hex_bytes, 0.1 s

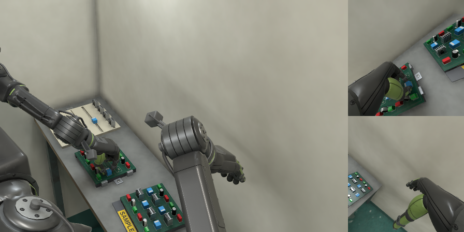R 109 630 613, 0 100 0, 74 0 68, 96, tips 15 -12 123, 21 106 124, 4 106 125, -13 107 122, -28 104 102. L -155 910 938, 1 100 0, -82 1 -58, 1, tips 15 -35 123, 16 -57 125, 7 -45 63, -10 -43 56, -22 -42 51. Base. Camera 940, 3 59 81, 100 -6 0

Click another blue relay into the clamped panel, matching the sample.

8008128078008008000008008008008008008008008008008008008008008008008037F27BE800800800FFF800800800800800800800800800800800800800800800800800800
